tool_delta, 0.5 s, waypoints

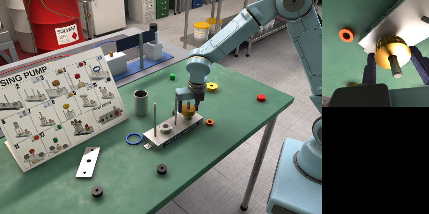R 134 622 839, 0 100 0, -98 0 -22, 54. Base. Camera 693, 0 59 80, 100 0 0

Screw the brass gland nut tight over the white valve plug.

R524515501501499624491 B500500500
